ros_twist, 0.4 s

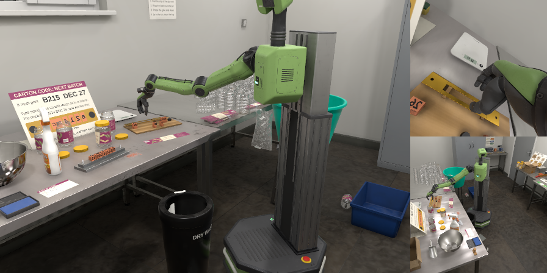R 572 -625 76, -2 -2 -100, 35 -94 1, 37, tips 15 21 124, 24 73 126, 6 73 125, -10 40 65. Base. Camera 771 1370 614, -26 -91 -33, -96 28 -1

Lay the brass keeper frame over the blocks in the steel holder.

twist: {linear: {x: -0.001, y: 0.001, z: -0.072}, angular: {x: 0.02, y: -0.03, z: 0.00}}
gripper: {position: 0.037}
thumb: {thumb_x: 0.000, thumb_y: 0.000, thumb_z: 0.000}
index: {index_x: 0.000, index_y: 0.000, index_z: 0.000}
middle: {middle_x: 0.000, middle_y: 0.000, middle_z: 0.000}
ring: {ring_x: 0.000, ring_y: 0.000, ring_z: 0.000}
cmd_vel: {linear: {x: 0.000, y: 0.000}, angular: {z: 0.000}}
